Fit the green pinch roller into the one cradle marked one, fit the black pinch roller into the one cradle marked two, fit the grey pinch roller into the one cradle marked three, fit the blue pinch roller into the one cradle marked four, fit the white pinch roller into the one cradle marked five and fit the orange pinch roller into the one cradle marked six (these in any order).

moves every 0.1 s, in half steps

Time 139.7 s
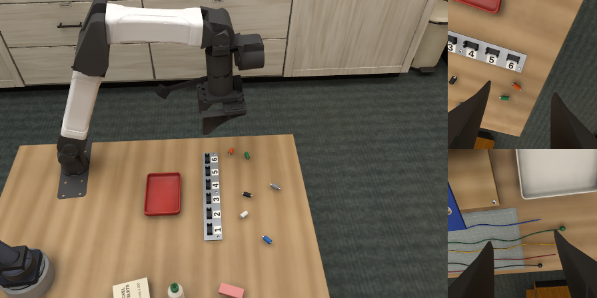C548 R507679278500600500487500599075 L488678426500600500486500599075

L500500500500500500492
L508506500501512499500
L521514501503530494478
L534526502503554494500
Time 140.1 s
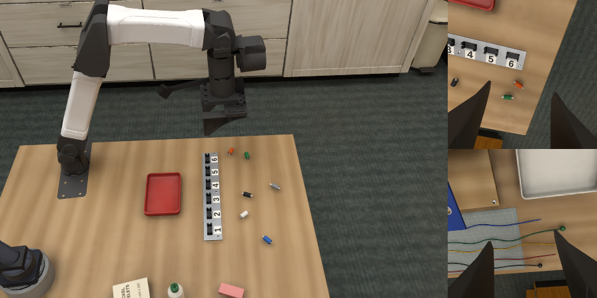C548 R507679278500600500487500599075 L490680426502600500498500600075

L545536499503578500464
L554544499503592506500
L559546499503596506475
L561546501503596506500
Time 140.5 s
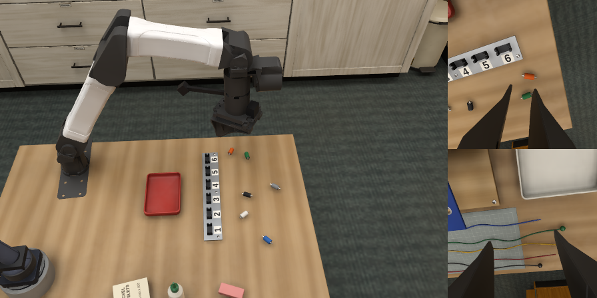C548 R507679278500600500487500599075 L500688426500600501554499584026

L561546501503596503500
L558544501503592503500
L554542499501584501500
L545536499501570501500
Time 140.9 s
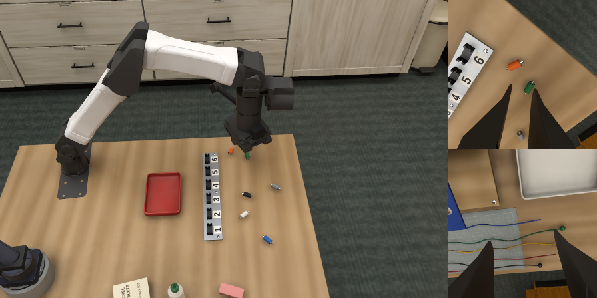C548 R507679278500600500487500599075 L510696426500600503591499541026

L534528500501554501497
L524520498501536501497
L517518494
L510514493
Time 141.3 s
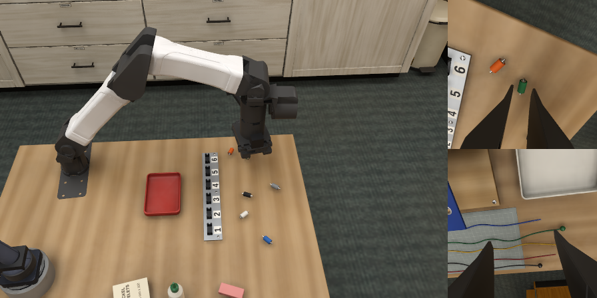C548 R507679278500600500487500599075 L515700425499600503598500521023

L506510494
L503506497
L501504496
L500504497
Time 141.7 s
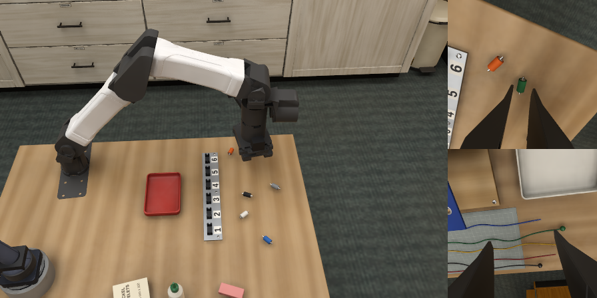C548 R507679278500600500487500599075 L515701424500600503598500521023

hold
hold
hold
L501512499
L501526496
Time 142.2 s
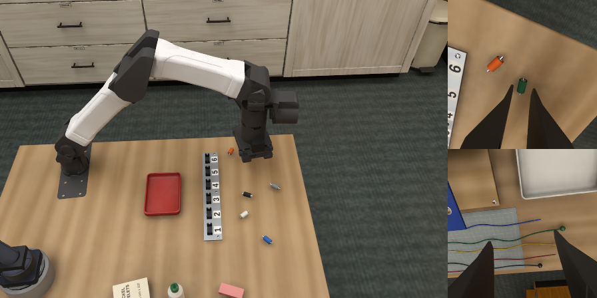C548 R507679278500600500487500599075 L515703424499600503598500521023

L501530496
L501524499500500500493
L500514500
hold
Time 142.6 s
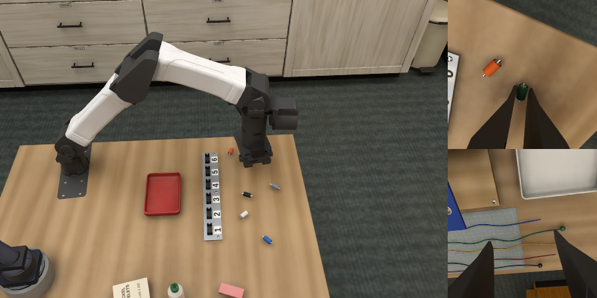C548 R507679278500600500487500599075 L515706423500600503598500521016

hold
L500502500500500500484
hold
hold
L500504500
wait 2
L499484499
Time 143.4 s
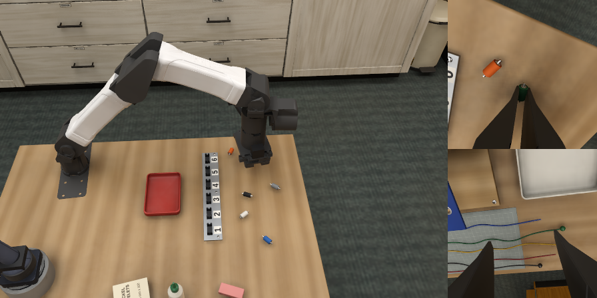C548 R507679278500600500487500599075 L515706424500600503598500521010

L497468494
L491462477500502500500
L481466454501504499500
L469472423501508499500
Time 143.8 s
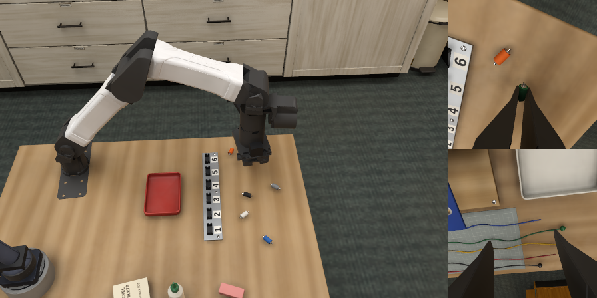C548 R507679278500600500487500599075 L513701419500600503598500519010

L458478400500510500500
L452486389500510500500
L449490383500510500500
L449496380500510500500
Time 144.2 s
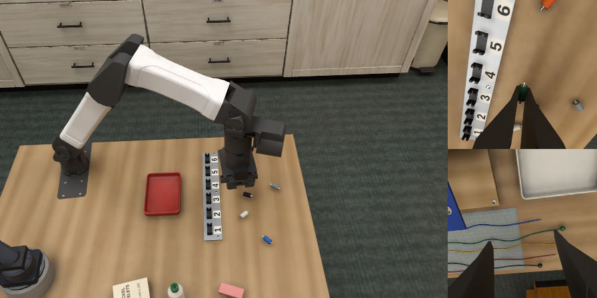C548 R507679278500600500487500599075 L505698399500600503599500513010

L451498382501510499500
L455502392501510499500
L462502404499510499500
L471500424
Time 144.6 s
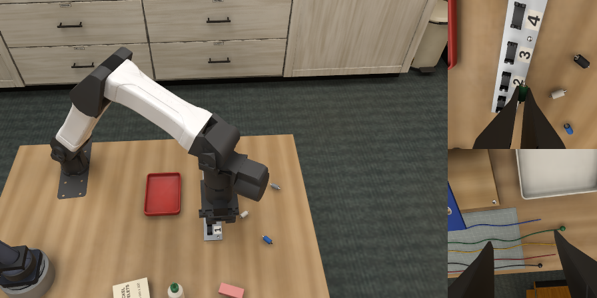C548 R507679278500600500487500599075 L497698378501600503600499506010

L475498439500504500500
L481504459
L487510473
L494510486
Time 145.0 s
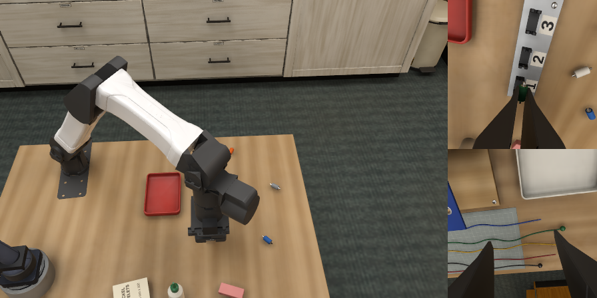C548 R507679278500600500487500599075 L493698370501600502600499504010

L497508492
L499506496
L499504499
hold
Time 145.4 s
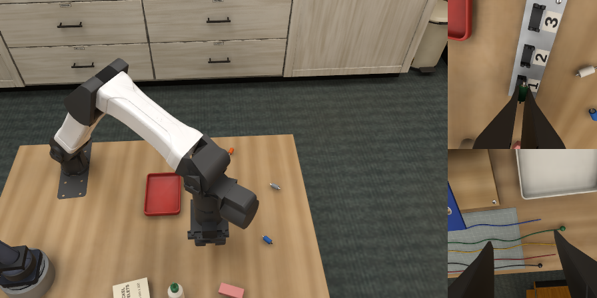C548 R507679278500600500487500599075 L493699368501600502600499504010

hold
hold
L503498503520500497500
L504494504537502494500
L503496500531502494500
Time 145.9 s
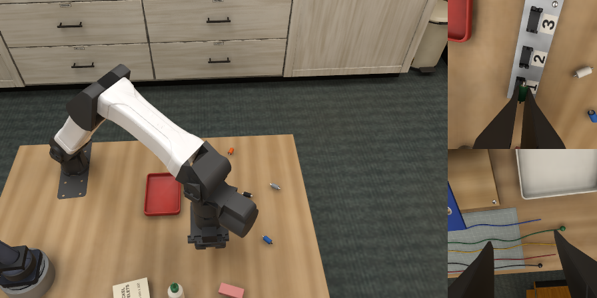C548 R507679278500600500487500599075 L493699369502599513600497503010

L499500496
L497502494504500499500
L497504497
L499504499
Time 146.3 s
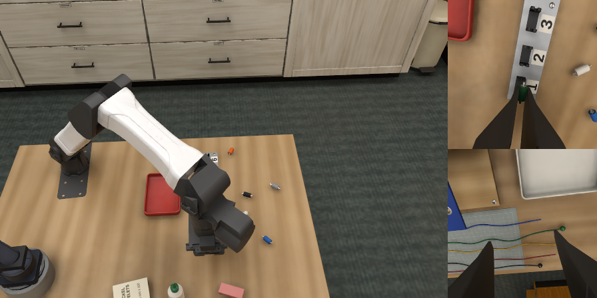C548 R507679278500600500487500599075 L493699368504598520600495503010

L499506499
hold
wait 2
L499502499
L499508499
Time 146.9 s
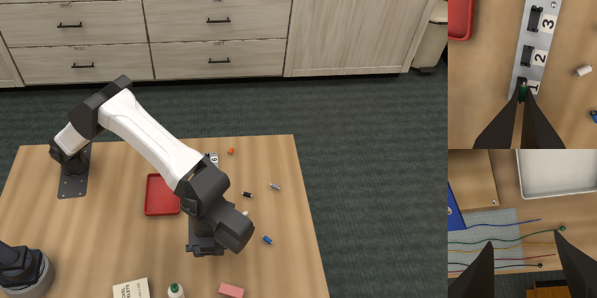C548 R507679278500600500487500599075 L492700368504598520600496503010

L499510499
L499510499
L500510500
L500514500
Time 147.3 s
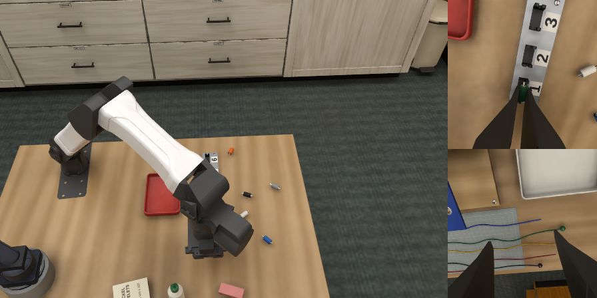C548 R507679278500600500487500599075 L492702368504598520600496503010

L500516500
L500516500
L499514499
hold
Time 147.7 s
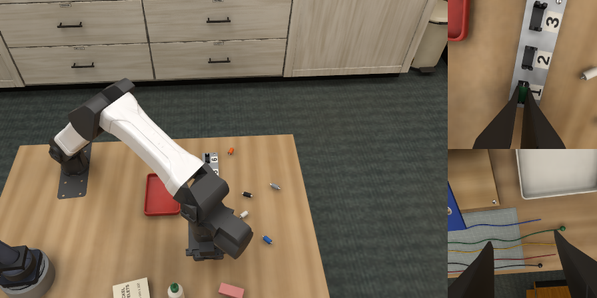C548 R507679278500600500487500599075 L492704368504598520600495503010

hold
L500500500500500500500
hold
hold
hold
L499502499500500500514
hold
L500502500
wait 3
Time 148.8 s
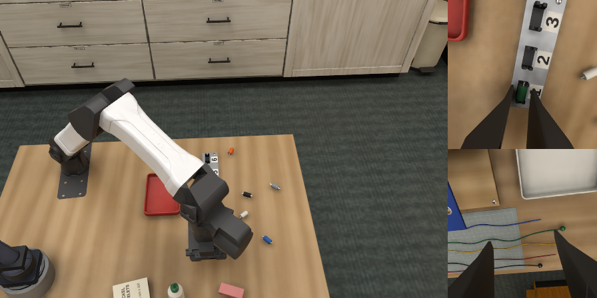C548 R507679278500600500487500599075 L492704368505598520600495502024

hold
hold
L499496499
L499480499499500501500
L503470503497492500500
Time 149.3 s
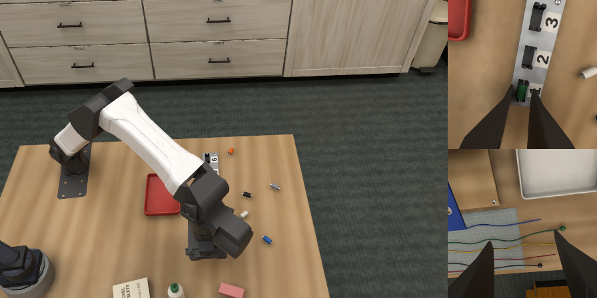C548 R507679278500600500487500599075 L492702368504598520600495503024

L514470514494476497500
L529478531490454490500
L542486546486430486500
L549494556483414486500
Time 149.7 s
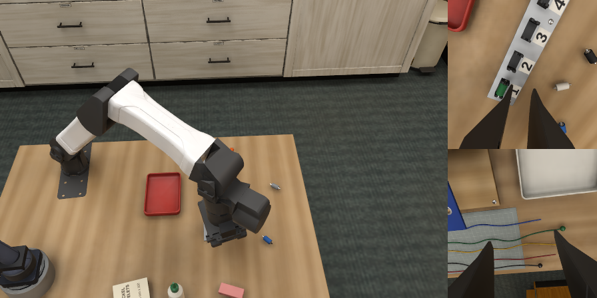C548 R507679278500600500487500599075 L498698374505599515593490536024

L554496562481408487500
L554500562480408489500
L550502560480414492500
L543504553483424495500
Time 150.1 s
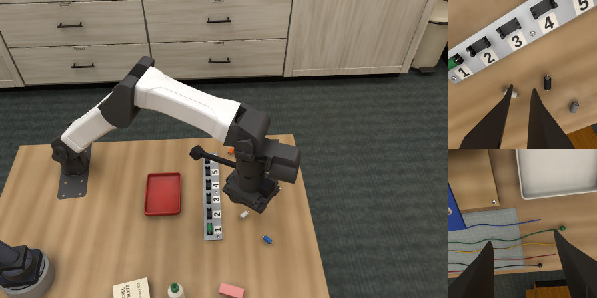C548 R507679278500600500487500599075 L508698385506600505557492582024

L534506542487440496500
L526508531493458499500
L517512520496478501500
L510514513
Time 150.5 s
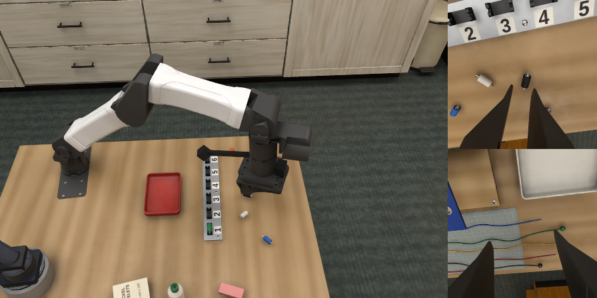C548 R507679278500600500487500599075 L513700391506600502535496594024

L506512508
L503508506
L503506503
hold
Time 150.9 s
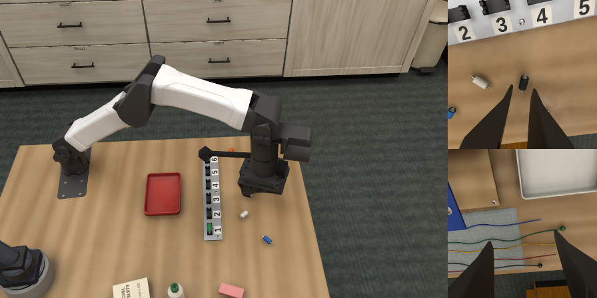C548 R507679278500600500487500599075 L514701392506600502535496594024

L501502501499500499500
hold
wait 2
L501500499
L503512500
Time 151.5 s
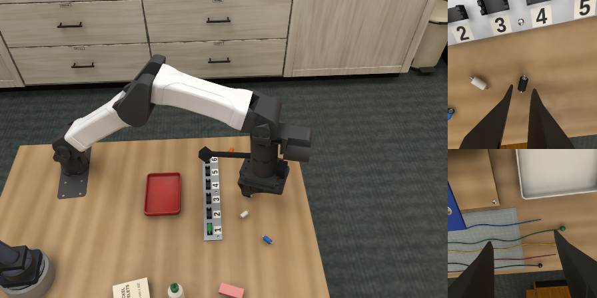C548 R507679278500600500487500599075 L514702392506600502535496594024

L504526501
L503528500
L500520500500500500492
L500512500
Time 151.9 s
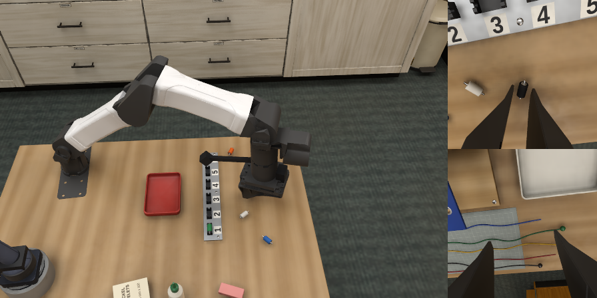C548 R507679278500600500487500599075 L514706392507600502535496594016

L500508500499500501484
hold
hold
hold
L500486500
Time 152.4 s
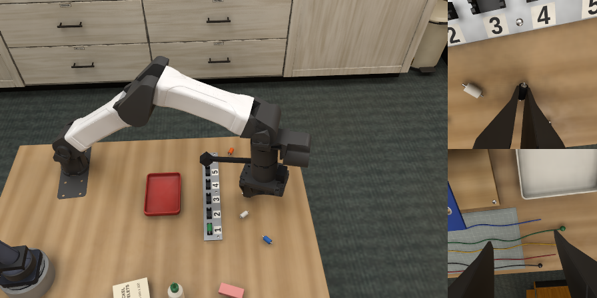C548 R507679278500600500487500599075 L514706392506600502535496594010

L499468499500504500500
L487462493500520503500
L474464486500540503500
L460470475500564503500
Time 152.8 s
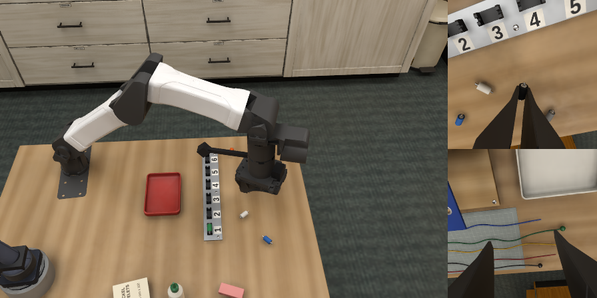C548 R507679278500600500487500599075 L511699390506600501550496586010

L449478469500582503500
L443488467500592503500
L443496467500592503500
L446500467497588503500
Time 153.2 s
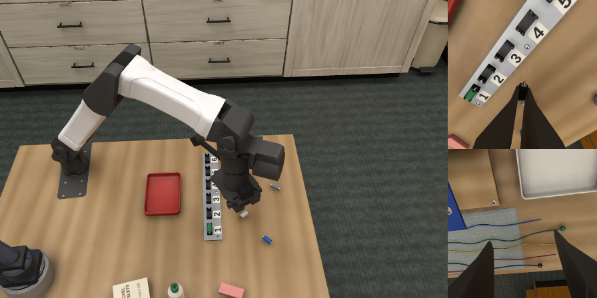C548 R507679278500600500487500599075 L501697384503600498590498544010

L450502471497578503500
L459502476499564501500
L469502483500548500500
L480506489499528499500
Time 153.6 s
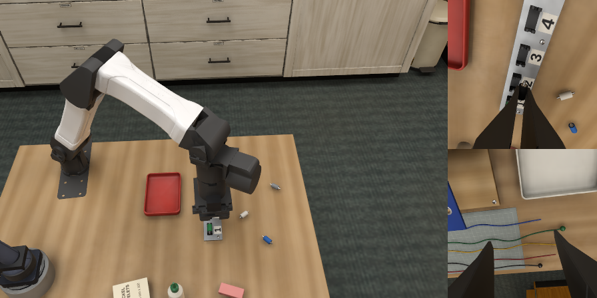C548 R507679278500600500487500599075 L494698380501600496600499507010

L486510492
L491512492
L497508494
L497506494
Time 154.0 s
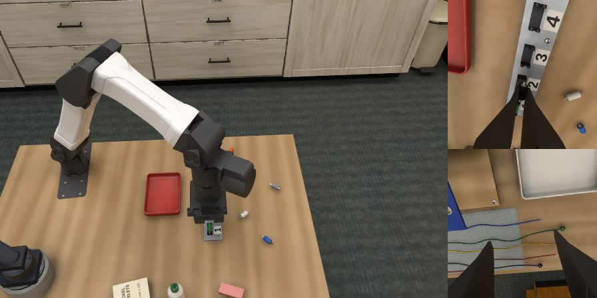C548 R507679278500600500487500599075 L492700379502600496600498504010

L499504496
hold
L500502497
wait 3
L503496503513500501500
